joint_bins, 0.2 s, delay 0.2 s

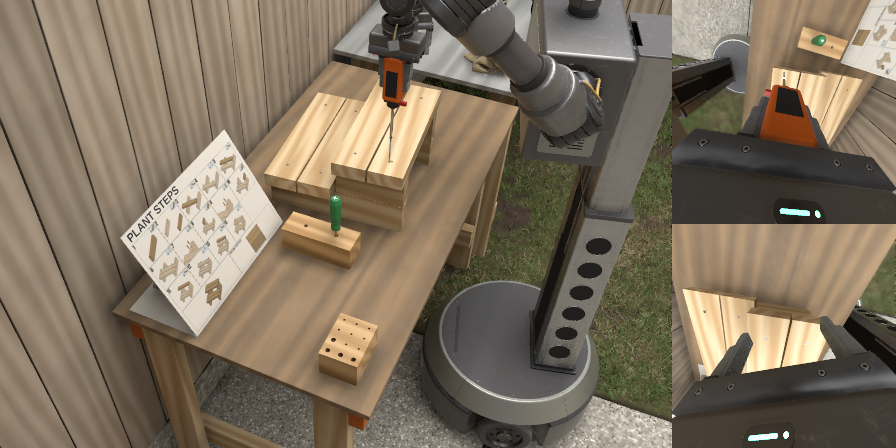R joints 122 42 -120 128 -70 13 69, 428 -289 313, 0 0 -100, -97 -23 0, 95. L joints 140 19 -111 116 -66 41 84, 424 132 478, 0 1 -100, 97 -23 0, 42. Torso joints 800. Base. Camera 318 1454 1338, 13 -70 -70, -98 -18 0

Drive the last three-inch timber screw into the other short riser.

128 128 128 128 128 128 128 219 120 126 129 133 131 118 135 60 128 128 128 128
